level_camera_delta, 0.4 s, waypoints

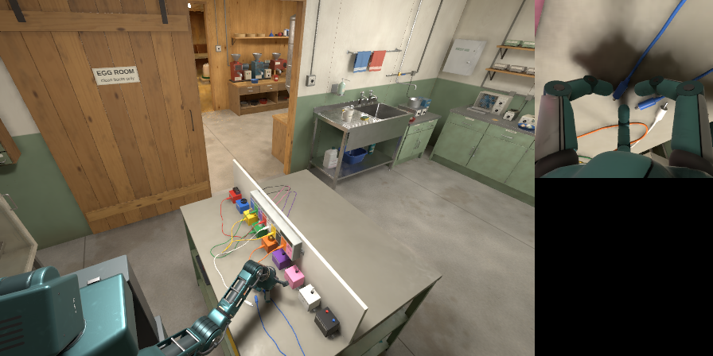R 21 1070 641, 0 100 0, -76 0 -65, 35, tips 0 -26 137, 22 13 136, -23 13 136. Base. Camera 1943, 2 56 83, 100 -3 0

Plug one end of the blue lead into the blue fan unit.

R501516500500500500501t500500500i500501500m500500500 B501500500
